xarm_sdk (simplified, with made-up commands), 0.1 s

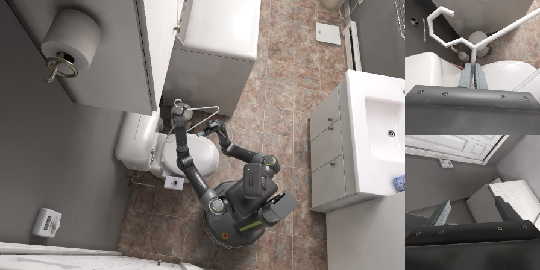R 480 42 1016, -8 73 68, -18 -68 71, 90. L 712 47 840, 48 -37 -80, -83 -49 -27, 7. Camera 44 569 2459, 27 -31 -91, -61 -78 9
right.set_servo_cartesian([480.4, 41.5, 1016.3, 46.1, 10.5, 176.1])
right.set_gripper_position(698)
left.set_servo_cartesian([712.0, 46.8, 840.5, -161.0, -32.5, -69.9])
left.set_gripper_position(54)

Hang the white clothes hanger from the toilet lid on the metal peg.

right.set_servo_cartesian([480.5, 41.5, 1016.3, 46.2, 10.5, 176.1])
left.set_servo_cartesian([708.1, 70.2, 887.6, -158.2, -36.3, -69.3])
left.set_gripper_position(0)
